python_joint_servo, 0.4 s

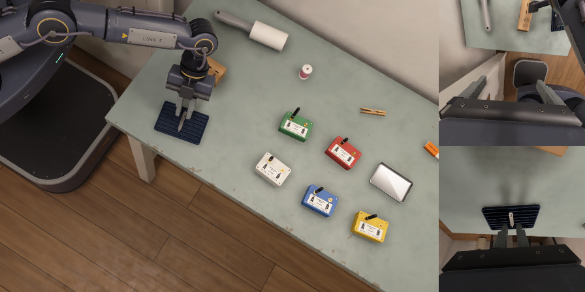R joints -51 86 -38 36 -4 87 113, 556 99 46, 13 -48 -87, 97 25 0, 18. L joints 1 -6 4 100 -20 87 5, 339 291 277, 0 0 -100, 0 -100 0, 110. Torso joints 451. Camera 760 -273 1147, -7 30 -95, 85 52 10
right.servo_j([-0.885, 1.502, -0.657, 0.621, -0.077, 1.523, 1.973])
right.gripper.move(0.018)
left.servo_j([0.013, -0.098, 0.076, 1.751, -0.342, 1.515, 0.086])
left.gripper.move(0.110)
torso.move(0.451)

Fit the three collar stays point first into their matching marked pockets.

right.servo_j([-0.880, 1.527, -0.653, 0.638, -0.074, 1.484, 1.987])
